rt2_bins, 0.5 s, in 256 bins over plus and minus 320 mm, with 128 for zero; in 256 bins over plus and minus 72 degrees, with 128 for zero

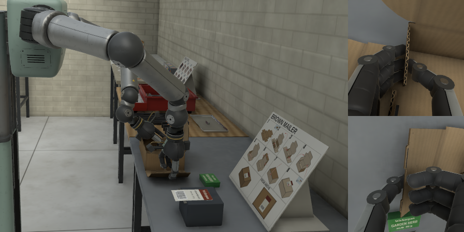R 520 -256 843, 0 20 -98, -16 97 20, 0, tips 0 -1 146, 23 11 108, 0 12 109, -23 11 108. L 555 114 835, 78 7 -62, 10 -100 0, 0, tips 0 7 144, 23 -8 148, 0 -8 146, -23 -8 145. Base. Camera 252 -1653 1415, 18 95 -24, 98 -17 5

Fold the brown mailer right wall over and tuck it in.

0 128 158 158 150 119 143 255 128 128 128 128 128 128 128 128 128 128 128 128 128 128 128 128 128 128 255 128 128 128 128 128 128 128 128 128 128 128 128 128 128 128
